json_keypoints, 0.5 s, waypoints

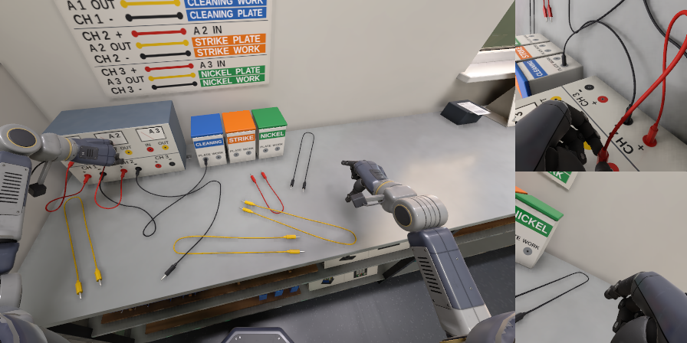R 535 -276 108, 47 15 -87, 88 0 48, 72, tips 15 -12 123, 16 105 124, 6 44 74, -10 40 66, -21 39 60. L 605 480 138, 70 35 -62, -16 93 34, 1, tips 18 -34 106, 19 -56 108, 6 -44 65, -10 -42 58, -22 -41 53. Base. Head 0 46. Camera 114 1 582, 70 0 -72, 0 -100 0
{"right": {"points": [478.7, -293.4, 212.3, 495.2, -275.5, 86.1, 575.8, -275.7, 130.0], "thumb": [15.1, -12.3, 123.0], "index": [15.6, 105.5, 123.8], "middle": [6.1, 43.6, 74.2], "ring": [-9.9, 40.5, 66.1], "little": [-21.1, 38.9, 60.1]}, "left": {"points": [521.2, 438.1, 212.5, 603.8, 489.7, 141.6, 607.2, 470.3, 134.5], "thumb": [17.5, -34.3, 106.3], "index": [18.9, -56.4, 108.0], "middle": [6.3, -44.1, 65.1], "ring": [-10.4, -42.2, 57.9], "little": [-21.6, -40.8, 52.6]}, "base": [0.0, 0.0, 0.000], "head": [-0.001, 0.799]}

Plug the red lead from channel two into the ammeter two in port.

{"right": {"points": [478.5, -293.6, 212.3, 495.2, -275.7, 86.2, 575.4, -275.8, 129.9], "thumb": [14.9, -12.0, 123.1], "index": [15.8, 105.6, 124.2], "middle": [6.2, 43.5, 74.7], "ring": [-9.5, 40.5, 66.7], "little": [-20.8, 38.9, 60.0]}, "left": {"points": [522.7, 437.8, 205.3, 604.2, 489.9, 133.6, 607.6, 471.4, 126.8], "thumb": [17.7, -37.5, 105.3], "index": [19.5, -53.4, 106.2], "middle": [6.3, -44.1, 65.6], "ring": [-10.4, -41.6, 59.2], "little": [-21.2, -40.6, 53.0]}, "head": [-0.001, 0.801]}
